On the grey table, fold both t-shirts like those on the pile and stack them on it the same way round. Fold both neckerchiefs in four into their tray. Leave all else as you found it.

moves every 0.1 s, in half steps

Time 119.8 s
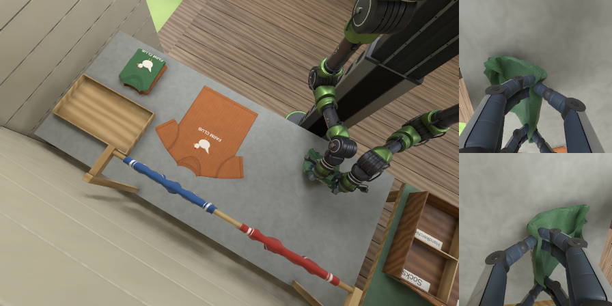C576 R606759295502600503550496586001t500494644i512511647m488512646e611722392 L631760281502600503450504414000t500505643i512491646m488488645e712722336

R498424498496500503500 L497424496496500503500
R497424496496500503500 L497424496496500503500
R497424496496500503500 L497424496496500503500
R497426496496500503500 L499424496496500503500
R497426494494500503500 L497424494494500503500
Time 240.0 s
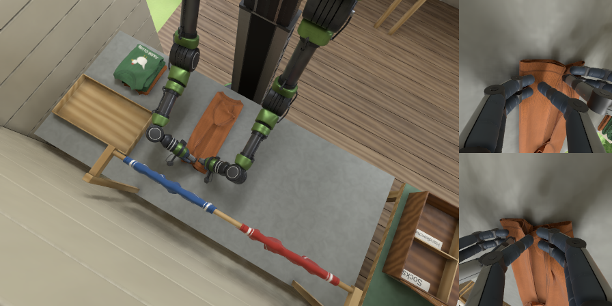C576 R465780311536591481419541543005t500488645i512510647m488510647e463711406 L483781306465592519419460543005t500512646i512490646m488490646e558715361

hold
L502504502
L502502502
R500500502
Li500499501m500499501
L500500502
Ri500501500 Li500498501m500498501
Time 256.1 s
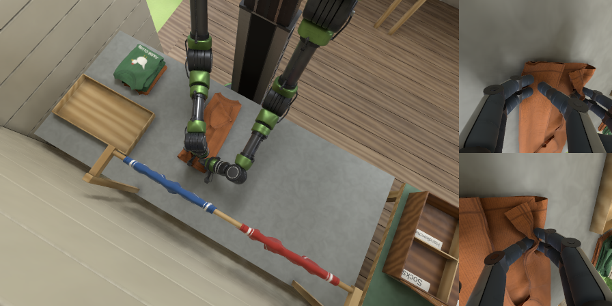C576 R463779325454585526425447539000t500491645i512505647m488503647e479711403 L483782306464592519419460543005t500512646i512489646m488490647e558715361

R500496502494502489500t500488500i500515499m500516499
R500496502491500485500t500486501i500516500m500518500 Lm500497500
R500496502489500482500t500487502i500513501m500515501
R501498504488500480500t500495501i500506501m500507501
R500498502488500478500i500501500m500501500 Li500497502m500497501
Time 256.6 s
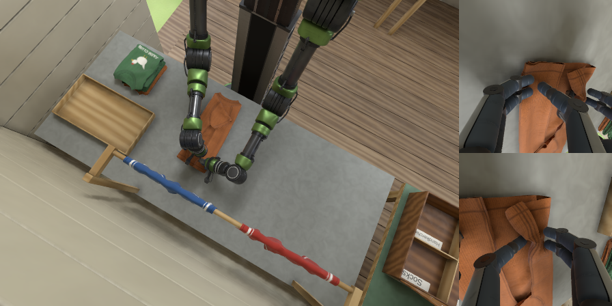C576 R464779325463590522420457542027t500477646i512521647m488522646e477713406 L483782306464592519419460543006t500512646i512489646m488489646e558715361

R500498502488500478500t500501500
R500500500488500478500m500499500 Li500498502
R500500500488500480500
R500500500489500484500
R502500500492500487500 Lm500498502
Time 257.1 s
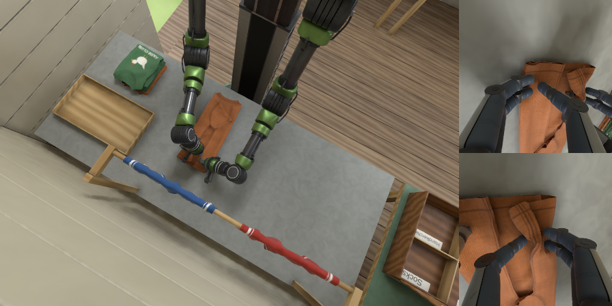C576 R464779325476596515415472545026t500478646i512521646m488521646e475714410 L483782306464592519419460543006t500512646i512490647m488489646e558715361

hold
hold
R500500502
hold
hold
R500500502497500494500 Li500497501
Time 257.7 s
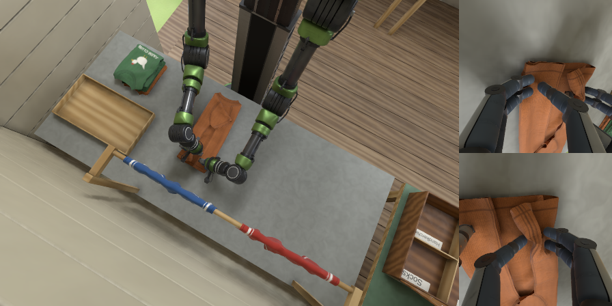C576 R464779324479597513414475546026t500478646i512521646m488521646e474715411 L483782306464592519419460543005t500512646i512490647m488490647e558715361

R500498502494500491500 Li500497501
R498498500489502484500 Li500497500m500497500
R498498500486502480500
R498498498483500474500
R500498498481500471500
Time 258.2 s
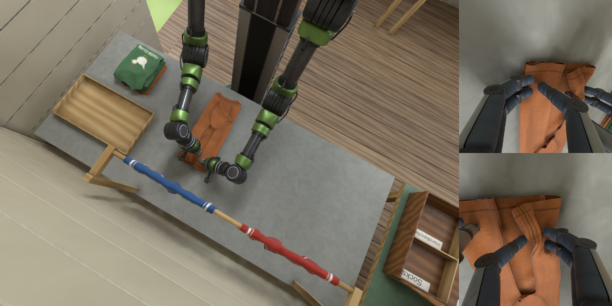C576 R464779324489599507413487547026t500478646i512521646m488521646e473716413 L483782306465592519419460543006t500512646i512489646m488489646e558715361

R500498498480500467500
R499498496480500467500
R501498494480500467500 Lm500498501
R503496491480500467500
R506496487480500467500
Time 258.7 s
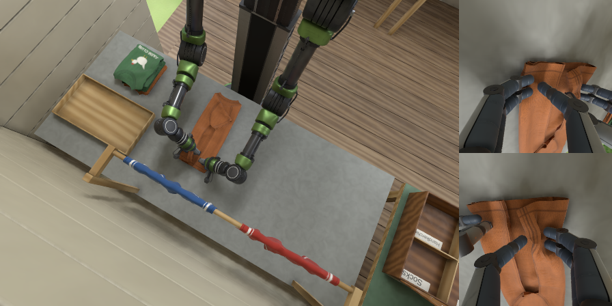C576 R465779322510599494413512547026t500478646i512521646m488521646e470716416 L483782306465592519419460543006t500512646i512489646m488489646e558715361

R508496485480500467500 Lm500498502
R509496482480500467500
R509496482481500471500 Li500498502
R509496482484500476500
R510498486489500482500
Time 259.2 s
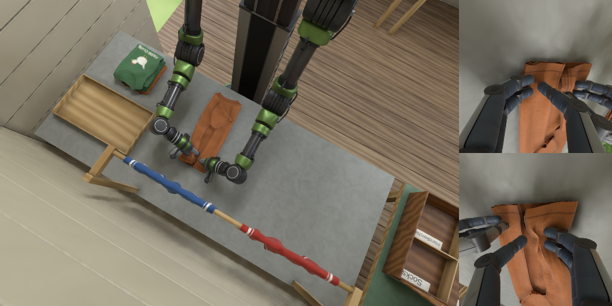C576 R467779319530594482417535544026t500478646i512521646m488521646e467716416 L483782306465592519419460543005t500512646i512489647m488490647e558715361

R507498491 Li500498501
R503498495497500492500
Lm500498501
Lm500497500
hold
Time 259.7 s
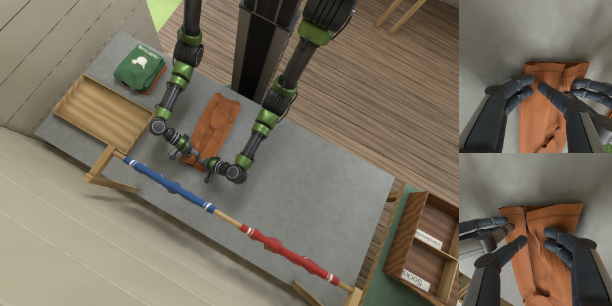C576 R468778317536591479420541543026t500478646i512521646m488521646e466715414 L483782306465592519419460543005t500512646i512490647m488489647e558715361

hold
R499500504
R495500505 Li500498500m500498501
R489500508
R486500511
R484500513
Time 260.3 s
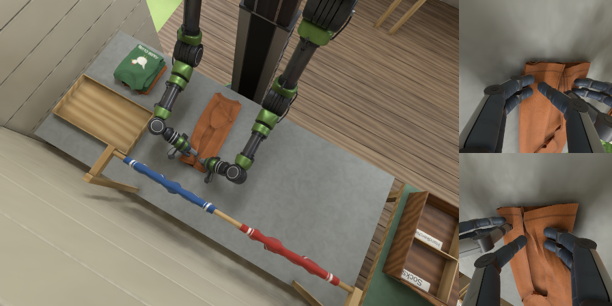C576 R466779318536591479420541543026t500478646i512521646m488521646e466715415 L483782306465592519419460543005t500512646i512490646m488489646e558715361

R482500513
R484498511
R485498509
hold
hold
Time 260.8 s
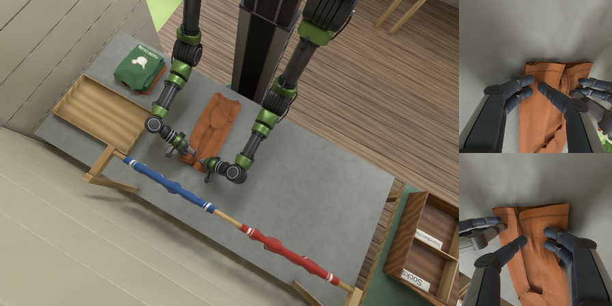C576 R463779320536591479420541543026t500478646i512521646m488521646e465715415 L483782306465592519419460543005t500512646i512490646m488489646e558715361

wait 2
R495498507500500502500t500498500i500502500m500502500 L502494502t500504500i500493501m500493501
R488498510 L504488501t500512500i500483501m500483501
R480496514 L508476499i500481501m500481501
R478494516 L511466496i500483500m500484500
R476488516 L515458495m500489500
